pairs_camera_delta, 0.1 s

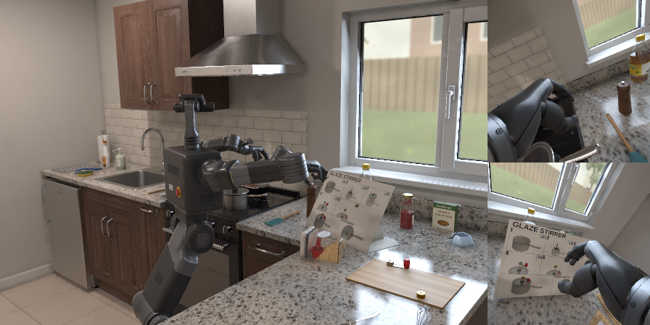R 315 80 2001, 34 79 51, 92 -39 -1, 44, tips 15 17 125, 24 76 126, 6 77 126, -10 40 66, -21 39 59. L 108 10 2384, 49 84 23, -57 51 -64, 29, tips 15 -24 124, 24 -68 126, 7 -69 125, -10 -40 66, -21 -39 59. Base. Camera 744, -3 -98 -19

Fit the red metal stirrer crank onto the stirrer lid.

R: position x=+3 y=+1 z=+1 rotation rx=+0.1 ry=-0.2 rz=+0.2 grip=-1 thumb thumb_x=+0 thumb_y=+0 thumb_z=+0 index index_x=+0 index_y=+0 index_z=+0 middle middle_x=+0 middle_y=+1 middle_z=+0 ring ring_x=+0 ring_y=+0 ring_z=+1 little little_x=+0 little_y=+0 little_z=+0 | L: position x=+3 y=+1 z=+0 rotation rx=+0.1 ry=-0.2 rz=+0.2 grip=+1 thumb thumb_x=+0 thumb_y=+0 thumb_z=+0 index index_x=+0 index_y=+1 index_z=+0 ring ring_x=+0 ring_y=+0 ring_z=+0 little little_x=+0 little_y=+0 little_z=-1 | base forward=+32 left=-44 turn_left=-3.7
